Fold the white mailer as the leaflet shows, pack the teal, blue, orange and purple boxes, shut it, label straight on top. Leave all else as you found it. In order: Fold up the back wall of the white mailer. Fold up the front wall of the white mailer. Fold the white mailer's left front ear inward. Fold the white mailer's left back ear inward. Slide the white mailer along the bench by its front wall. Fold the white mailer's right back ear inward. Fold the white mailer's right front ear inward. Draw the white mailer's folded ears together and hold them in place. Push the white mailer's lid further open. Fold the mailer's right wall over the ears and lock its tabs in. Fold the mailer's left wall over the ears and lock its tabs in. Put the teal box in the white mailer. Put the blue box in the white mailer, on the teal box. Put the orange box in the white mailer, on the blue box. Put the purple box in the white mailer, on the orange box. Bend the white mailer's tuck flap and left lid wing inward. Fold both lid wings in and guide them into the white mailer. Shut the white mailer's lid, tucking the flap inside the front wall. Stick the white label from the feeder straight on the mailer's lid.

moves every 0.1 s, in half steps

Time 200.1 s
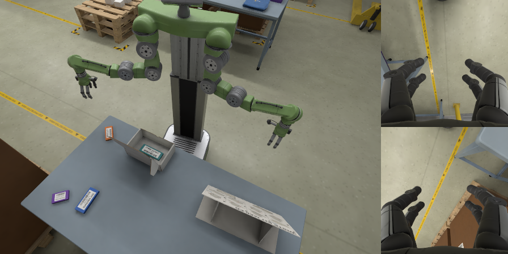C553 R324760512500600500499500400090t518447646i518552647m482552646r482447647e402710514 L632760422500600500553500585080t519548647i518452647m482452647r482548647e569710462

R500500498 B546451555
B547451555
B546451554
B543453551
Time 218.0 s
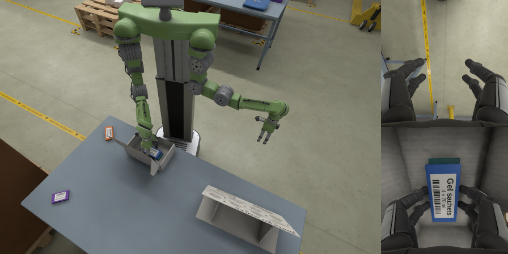C553 R442783412500600500545500589058t518462646i518535647m482535647r482462647e423730486 L618760428500600500547500589080t519548647i518452647m482452647r482548647e551710464

Rt500495500i500507500m500507500r500495500
Rt500497500r500497500
hold
hold
hold
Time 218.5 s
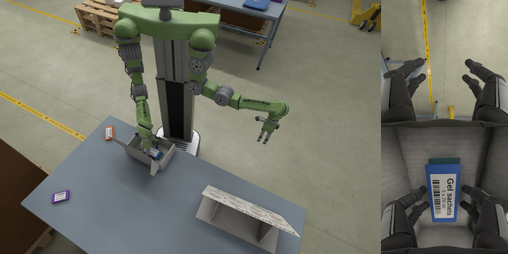C553 R442783412500600500545500589068t518458646i518542647m482541647r482458646e423730486 L618760428500600500547500589080t519548647i518452647m482452647r482548647e551710464

R500476504
R500452504500502500500
R502436502
R500428502
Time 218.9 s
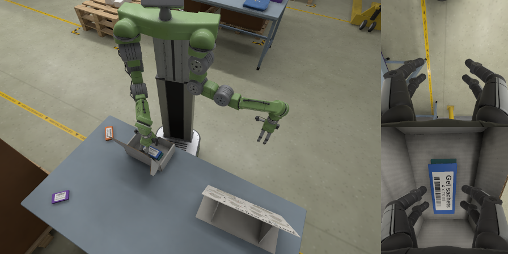C553 R442774412500600500546500589068t518458646i518542647m482542647r482458646e423726486 L618760428500600500547500589080t519548647i518452647m482452647r482548647e551710464

R500418502
R500418502
R498448502
R498482502
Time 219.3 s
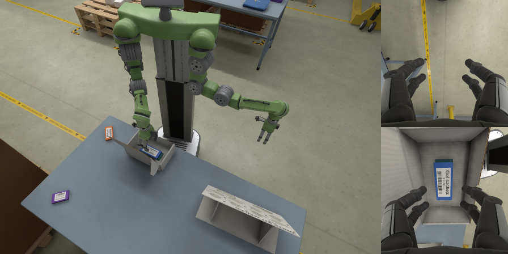C553 R443759412500600500546500589068t518458646i518542647m482542647r482458646e424718484 L618760428500600500547500589080t519548647i518452647m482452647r482548647e551710464

hold
hold
B499500499
B493504490
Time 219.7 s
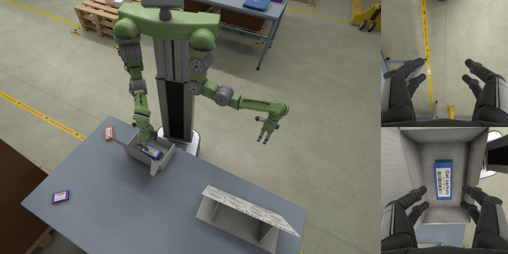C553 R442759412500600500546500589068t518458646i518542647m482542647r482458646e424718484 L618760428500600500547500588080t519548647i518452647m482452647r482548647e551710464

B483512473
B473521456
R505496510498500500500 B465526445
B461528440
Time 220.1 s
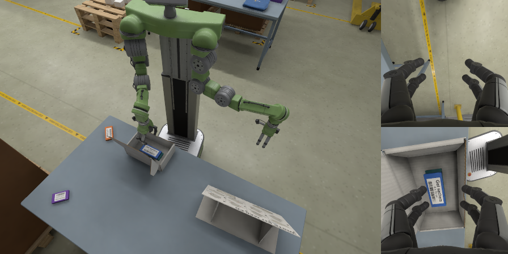C553 R440759425500600500556500583068t518458646i518542647m482542647r482458646e431718499 L616760420500600500557500582080t519548647i518452647m482452647r482548647e555710464

B463527442
R498500498 B469523451
B479516466
B491507484
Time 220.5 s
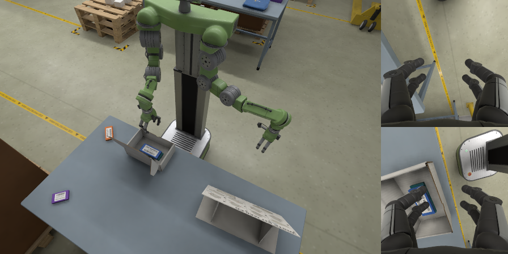C553 R442758442500600499567501574068t518458646i518542647m482542647r482458646e442718516 L616760412499600500568501573080t519548647i518452647m482452647r482548647e559710463

hold
hold
hold
hold
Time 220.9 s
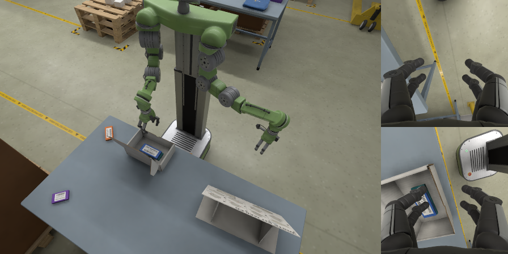C553 R440759442501600500568500573068t518458646i518542647m482542647r482458646e442718516 L613760410500600500569500573080t519548647i518452647m482452647r482548647e559710462

hold
hold
hold
hold
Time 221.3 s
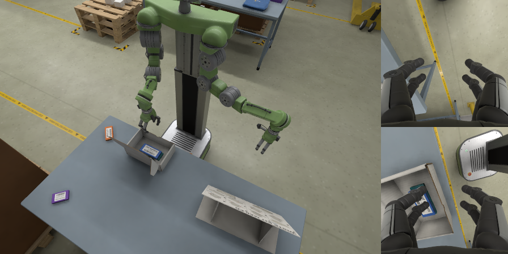C553 R442759442500600500568500573068t518458646i518542647m482542647r482458646e443718516 L615760410499600500569500573080t519548647i518452647m482452647r482548647e559710462

hold
R462482477492508501500t500498500i500502500m500503500r500498500
R424464453484516503500t500493500i500507500m500507500r500493500
R402464449482520502500m500507500
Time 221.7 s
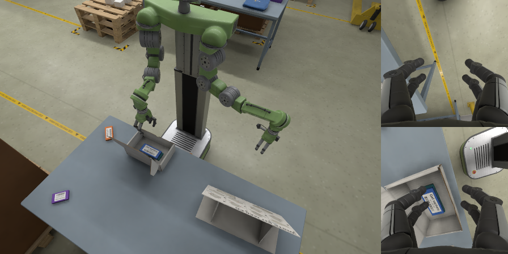C553 R433755436499600494572504569073t518455646i518544647m482544647r482456646e441717513 L614760410500600500569500573080t519548647i518452647m482452647r482548647e559710462

R395476459486520503500
R388488472490522503500
R383500486492524503500
R382510499496524504500
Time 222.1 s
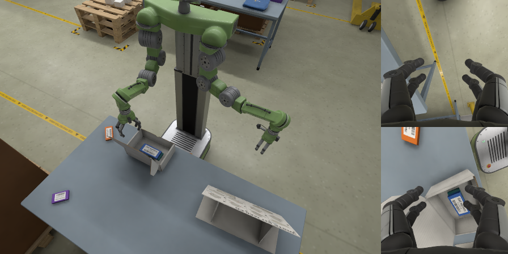C553 R409753429496599487582510556082t519451646i518549647m482549647r482451646e433717506 L614760410500600500569500573080t519548647i518452647m482452647r482548647e559710462

R383518512498522502500
R387528524502522502500
R392536535504522500500
R400544545506520499500
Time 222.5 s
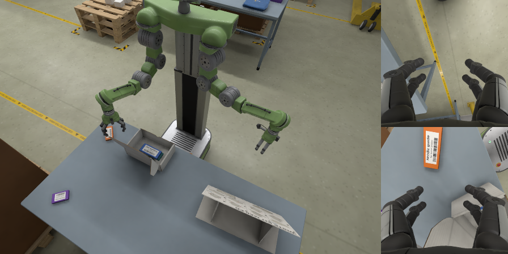C553 R385759433495599490590509542082t519451646i518549647m482549647r482451646e425719504 L614760410500600500569500573080t519548647i518452647m482452647r482548647e559710462

R407554554509520495500
R420564561513520493500
R434564562513518493500
R462542541508510497500
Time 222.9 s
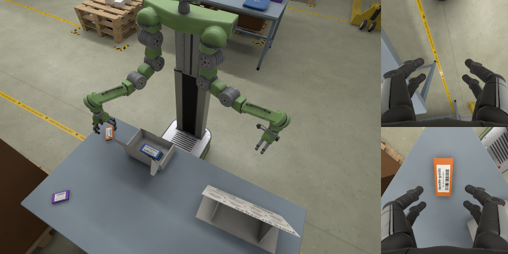C553 R369770444499600498595502531082t519451646i518549647m482549647r482451646e417721505 L614760410500600500569500573080t519548647i518452647m482452647r482548647e559710462

R486514517
R500500504500500500500
hold
hold
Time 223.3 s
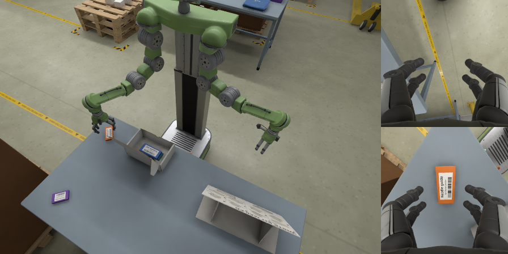C553 R366773447500600500596500528082t519451646i518549647m482549647r482451646e416721505 L614760410500600500569500573080t519548647i518452647m482452647r482548647e559710462

R501522506
R501542508500502500500
R501546508
R502540504
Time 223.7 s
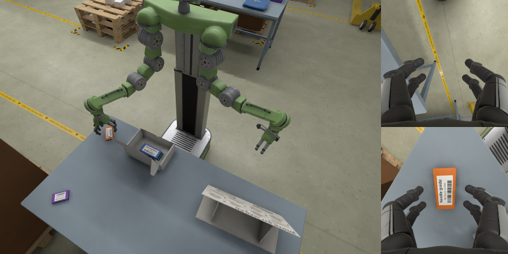C553 R366780448501600500596499527082t519451646i518549647m482549647r482451646e417724506 L614760410500600500569500573080t519548647i518452647m482452647r482548647e559710462

R502538504
R500532502
R500518502
R500506502
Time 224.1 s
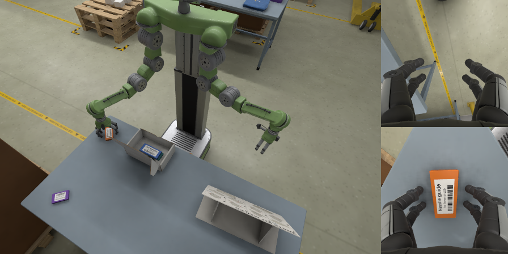C553 R367787448500600500596499527082t519451646i518549647m482549647r482451646e417726506 L614760410500600500569500573080t519548647i518452647m482452647r482548647e559710462

hold
hold
Rt500506500i500495500m500495500r500505500
hold
Rr500505500
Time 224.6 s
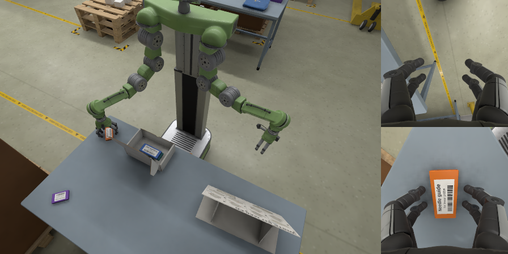C553 R367787448500600500596500527073t518456646i518545647m482545647r482455646e417726506 L614760410500600500569500573080t519548647i518452647m482452647r482548647e559710462

Rt500503500i500495500m500495500r500505500
Rt500504500i500495500m500495500r500505500
Rt500504500i500495500m500495500r500505500
Rt500505500i500495500m500495500r500505500
Rt500505500i500495500m500495500r500505500
Rt500505500i500495500m500495500r500505500
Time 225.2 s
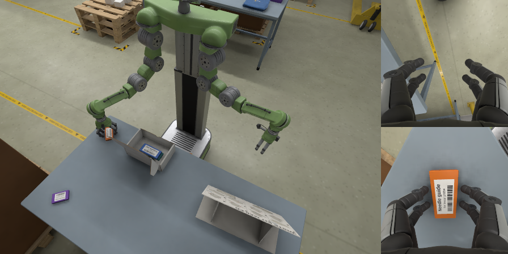C553 R367787448500600500596500527061t518463646i518539647m482539647r482461646e417726506 L614760410500600500569500573080t519548647i518452647m482452647r482548647e559710462

Rt500505500i500495500m500495500r500505500
Rt500505500i500495500m500495500r500505500
Rt500505500i500495500m500495500r500505500
Rt500505500i500495500m500495500r500505500
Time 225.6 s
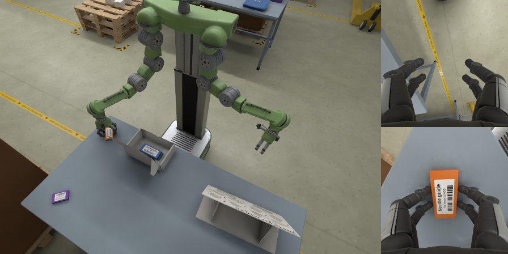C553 R367787448500600500596500527052t518468646i518535647m482535647r482466646e417726506 L614760410500600500569500573080t519548647i518452647m482452647r482548647e559710462

Rt500505500i500495500m500495500r500505500
Rt500499500i500499500m500499500r500505500
Rt500501500i500498500m500498500r500501500
Rt500508498i500489498m500489498r500509498
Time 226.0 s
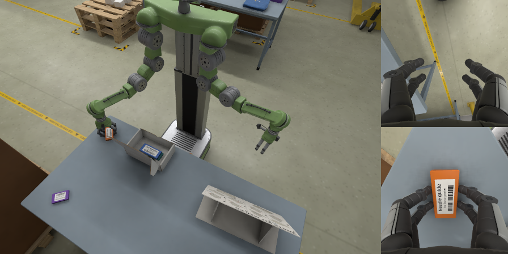C553 R367787448500600500596500527049t518469647i518533647m482533647r482469647e417726506 L614760410500600500569500573080t519548647i518452647m482452647r482548647e559710462

Rt500515496i500480495m500480495r500518495
Rt500518495i500475493m500474493r500524493
hold
Rm500476493
Rt500516495r500522493
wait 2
R502468502 L504468460487506489500
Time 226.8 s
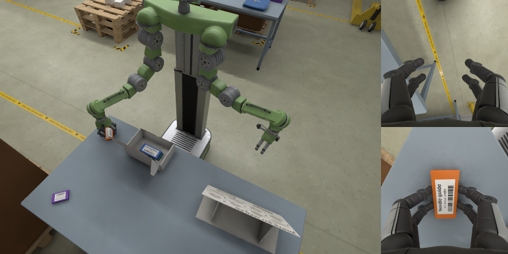C553 R367787448500600500596500527044t519472646i518531646m482531646r482471646e417726506 L614760410500600500569500573080t519548647i518452647m482452647r482548647e559710462

R510438501498498502500 L507436416476512478500
R530426497491492505500 L507424400470514473500
R555428495487488509500 L505428402470514473500
R583434493483482513500 L495428403470516475500
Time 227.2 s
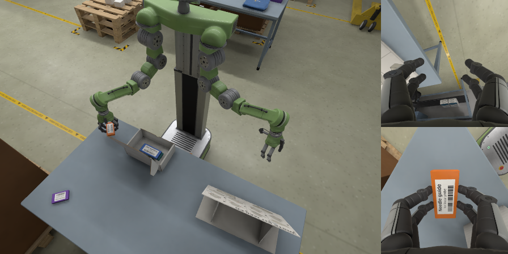C553 R375771447495600493594507533044t519472646i518531646m482531646r482471646e423724510 L616743387518596477576501565080t519548647i518452647m482452647r482548647e559710457

R605440495476476516500 L482428404472516477500
R614444502474472516500 L466430405472518479500
R614444508473472514500 L452432407474520482500
R609442512473472512500 L440434412475520484500
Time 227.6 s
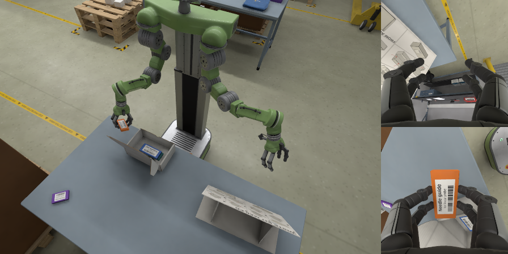C553 R399759447485595472584527547044t519472646i518531646m482531646r482471646e438728526 L609728365527586457585500553080t519548647i518452647m482452647r482548647e556709451

R605444513475472510500 L429436415475520486500
R593460494486470505500 L423438423475520488500
R581480467498470500500 L416442428477520490500
R570502434514468495500 L407446435479522490500
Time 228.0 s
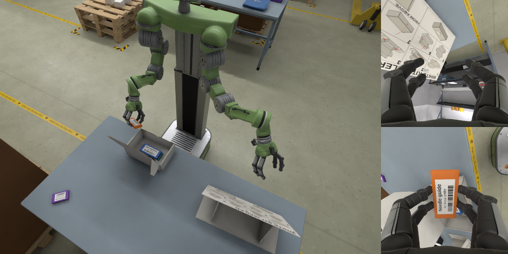C553 R419752442489592463571533562044t519472646i518531646m482531646r482471646e443728535 L591715348526575439592500540080t519548647i518452647m482452647r482548647e550708447

R562520409529468493500 L401450441481522492500
R563524397535468493500 L394454448482522494500
R569520398537468495500 L391456458482522494500
R568514412532472497500 L386460472484524497500
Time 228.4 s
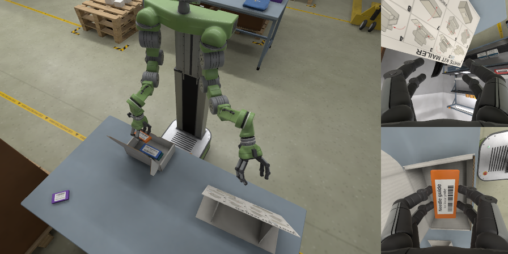C553 R433758421499599488555511583044t519472646i518531646m482531646r482471646e440719506 L568706336519565427597500524080t519548647i518452647m482452647r482548647e542709444

R562508431526476498500 L383464482486524499500
R544502456516484499500 L380468493488524499500
R526498476508490499500 L377474501490524499500
R511498491 L377482511492524499500
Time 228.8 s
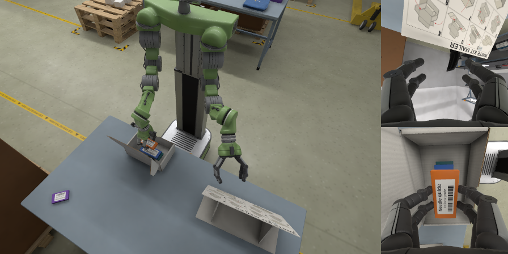C553 R441759412500600501546500589044t519472646i518531646m482531646r482471646e442711489 L541700334506559419600500507080t519548647i518452647m482452647r482548647e534710445

L376486521492524501500
L379494531494524501500
R500500504 L382502540498524500500
L385508548500524500500
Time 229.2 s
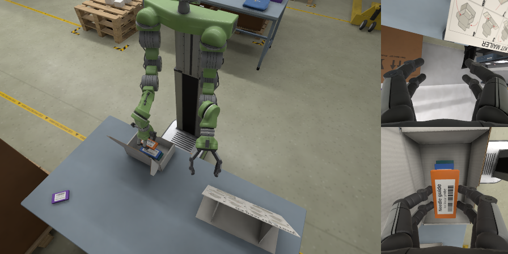C553 R441759412500600500546500589044t519472646i518531646m482531646r482471646e442711488 L514699341492556418599499490080t519548647i518452647m482452647r482548647e527713451

Re499514492 L390514558502524500500e477522530
Re499512492 L397522569504524500500e481524536
L405528576506524501500e484522543
L412534583508524499500
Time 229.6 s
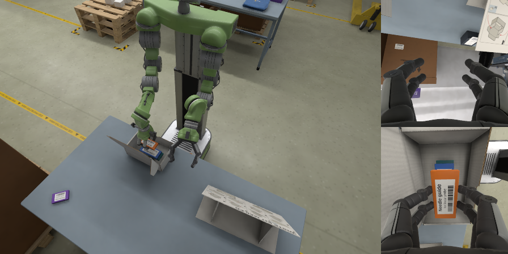C553 R442759412500600500546500589044t519472646i518531646m482531646r482471646e442713488 L495704354480558421597500475080t519548647i518452647m482452647r482548647e522718460

L420540589510524497500
L431546596512522495500
L443552599514522495500
L455556602516522495500
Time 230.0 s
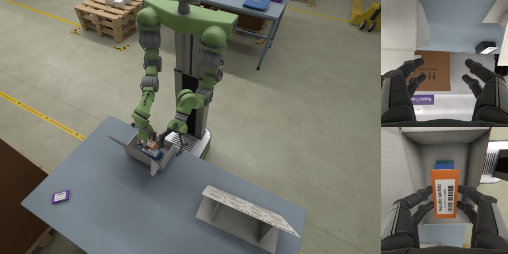C553 R441759412500600500546500589044t519472646i518531646m482531646r482471646e442713488 L478715377468565431591499458080t519548647i518452647m482452647r482548647e523722472

L463562603517520493500
L477568602519518490500
L489574601521516488500
L499578598523514486500
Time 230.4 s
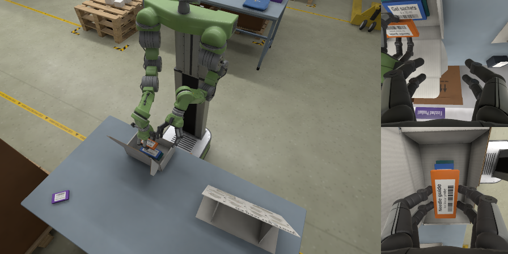C553 R441759412500600500546500589044t519472646i518531646m482531646r482471646e442713488 L473728396466574443585499448080t519548647i518452647m482452647r482548647e528725486

L507584597524514484500
L512586595526514484500
L512580589523512486500
L509548557515508491500
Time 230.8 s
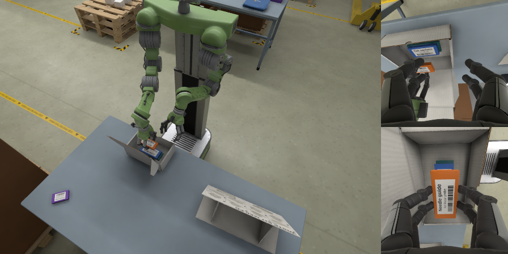C553 R441759412500600500546500589044t519472646i518531646m482531646r482471646e442713488 L475747418470587460579499439080t519548647i518452647m482452647r482548647e536726497

hold
L502504504
Le493510491
hold
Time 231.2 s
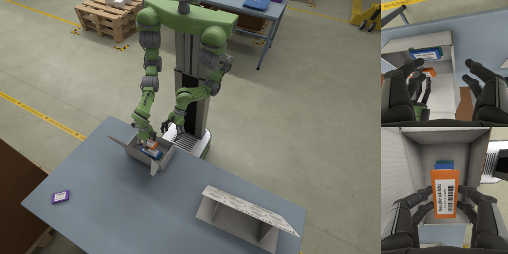C553 R441759412500600500546500589044t519472646i518531646m482531646r482471646e442713488 L476748419470588462579500438080t519548647i518452647m482452647r482548647e537726498

hold
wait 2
R502498502
L500498504
hold
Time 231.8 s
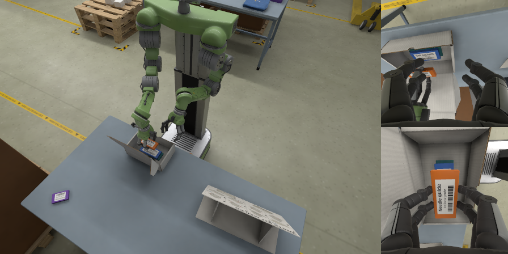C553 R442759412500600500546500589044t519472646i518531646m482531646r482471646e442713488 L476748420470588462579500438080t519548647i518452647m482452647r482548647e537726498

hold
R500498504 L500500502
hold
R500510502
R502530502
R502544504
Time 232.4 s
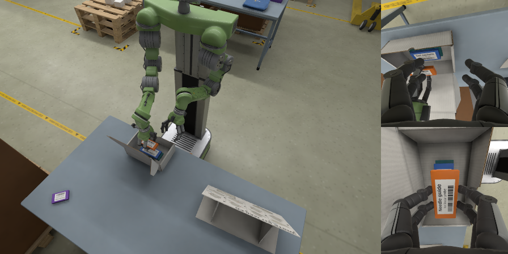C553 R442762412500600500546500589044t519472646i518531646m482531646r482471646e442714488 L476748420470588462579500438080t519548647i518452647m482452647r482548647e537726498

R502552504
R502556504
R500556502
R500544502
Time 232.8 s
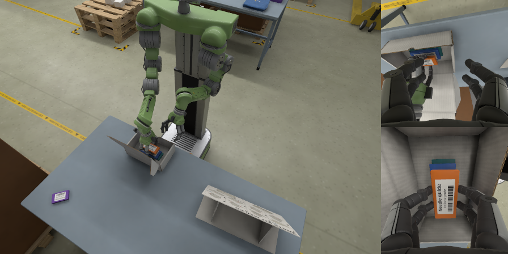C553 R442774412500600500546500589044t519472646i518531646m482531646r482471646e443720489 L476748420470588462579500438080t519548647i518452647m482452647r482548647e537726498

R500520502
hold
hold
hold
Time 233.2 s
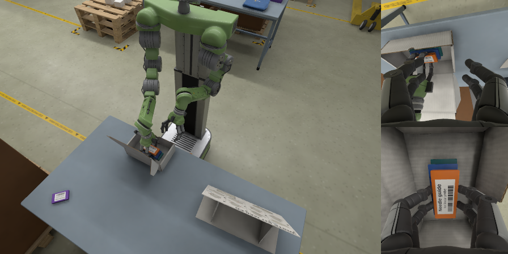C553 R442777412500600500546500589044t519472646i518531646m482531646r482471646e443721489 L476748420470588462579500438080t519548647i518452647m482452647r482548647e537726498

R500504502
R500508502
R500508502
R500508502
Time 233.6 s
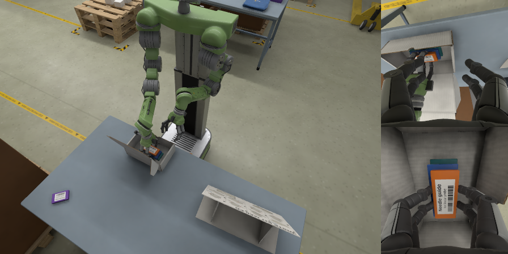C553 R442779412500600500546500589044t519472646i518531646m482531646r482471646e443721490 L476748420470588462579500438080t519548647i518452647m482452647r482548647e537726498

R500510502
R500510504
R500498502
R500498502
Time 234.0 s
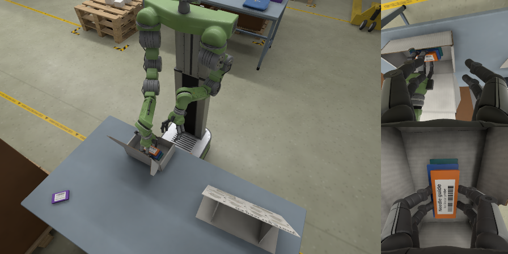C553 R442779412500600500546500589044t519472646i518531646m482531646r482471646e443722489 L476748420470588462579500438080t519548647i518452647m482452647r482548647e537726498

hold
hold
hold
hold
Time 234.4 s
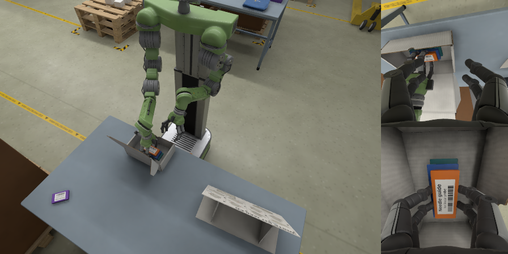C553 R442779412500600500546500589044t519472646i518531646m482531646r482471646e443722489 L476748420470588462579500438080t519548647i518452647m482452647r482548647e537726498

Rt500511497i500483496m500483496r500515496
R500500504t500503499i500495499m500495499r500505499
Rt500499500i500501500m500501500r500499500
Rt500499500i500501500m500501500r500499500
R500500502t500499500i500502500m500502500r500499500
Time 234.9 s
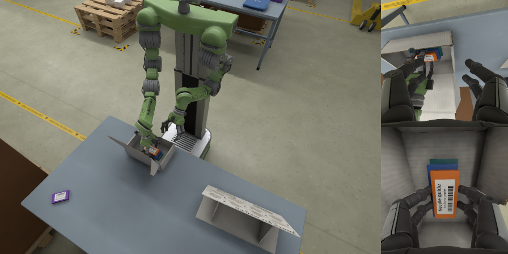C553 R442779412500600500546500589049t519469646i518534646m482533646r482469646e443722490 L476748420470588462579500438080t519548647i518452647m482452647r482548647e537726498

Rt500498500i500502500m500502500r500498500
Rt500494500i500505500m500505500r500495500
Rt500494500r500493500
Ri500502500m500503500r500493501
R500498502m500501500r500497500
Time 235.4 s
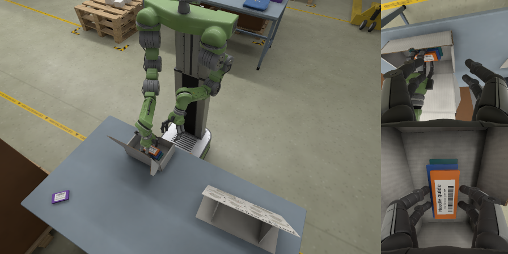C553 R442779412500600500546500589058t519463646i518538646m482537646r482463646e443722490 L476748420470588462579500438080t519548647i518452647m482452647r482548647e537726498

Rm500499500
Rr500501500
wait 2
R500472502 L490470459491496505500
R500444502 L479442416485492511500
